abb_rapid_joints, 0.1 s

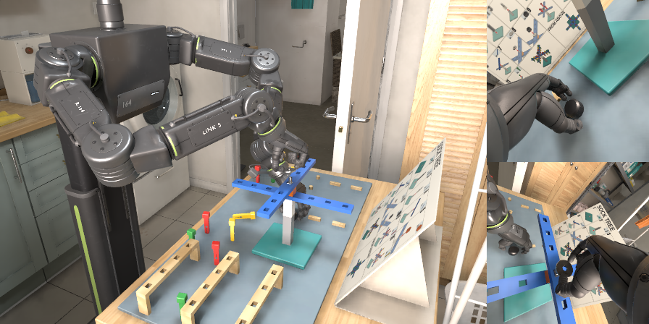R joints 65 28 -62 91 61 -68 10, 585 -38 1068, 0 0 -100, 72 70 0, 15, tips 14 19 92, 14 57 92, 5 38 54, -9 36 47, -19 35 43. L joints 80 26 -124 91 29 -45 96, 548 91 868, 0 0 -100, -99 16 -1, 47, tips 12 -9 104, 20 -69 106, 5 -69 105, -8 -34 55, -18 -33 50. Torso joints 832. Base. Camera 860 -810 1476, -41 80 -43, 89 45 -2
T_ROB_R: MoveAbsJ [64.6,27.8,-61.6,90.5,60.8,-68.4,10.2], vmax, fine, tool0;
T_ROB_R: g_MoveTo 15.4;
T_ROB_R: Set_thumb [14.1,19.2,91.6];
T_ROB_R: Set_index [14.5,57.0,91.7];
T_ROB_R: Set_middle [5.4,37.5,53.7];
T_ROB_R: Set_ring [-8.9,36.3,47.2];
T_ROB_R: Set_little [-18.5,35.2,43.3];
T_ROB_L: MoveAbsJ [80.2,26.3,-123.7,90.8,28.6,-44.9,96.0], vmax, fine, tool0;
T_ROB_L: g_MoveTo 46.8;
T_ROB_L: Set_thumb [12.0,-9.4,104.3];
T_ROB_L: Set_index [20.2,-69.0,105.5];
T_ROB_L: Set_middle [4.9,-68.7,105.2];
T_ROB_L: Set_ring [-8.0,-34.2,55.4];
T_ROB_L: Set_little [-17.6,-33.2,50.0];
Set_torso [831.8];
Set_base [0.0,0.0,0.0];

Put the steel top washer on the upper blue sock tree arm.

T_ROB_R: MoveAbsJ [64.6,27.5,-61.6,90.2,60.3,-68.0,10.4], vmax, fine, tool0;
T_ROB_R: g_MoveTo 0.6;
T_ROB_R: Set_thumb [15.1,32.3,86.3];
T_ROB_R: Set_index [16.7,44.3,85.6];
T_ROB_R: Set_middle [5.4,37.6,54.5];
T_ROB_R: Set_ring [-9.0,36.4,46.9];
T_ROB_R: Set_little [-18.2,35.2,43.3];
T_ROB_L: g_MoveTo 46.7;
T_ROB_L: Set_thumb [12.2,-10.0,104.4];
T_ROB_L: Set_index [20.2,-69.1,104.7];
T_ROB_L: Set_ring [-8.0,-34.1,54.8];
T_ROB_L: Set_little [-17.4,-33.2,50.1];
Set_base [0.0,0.1,0.0];
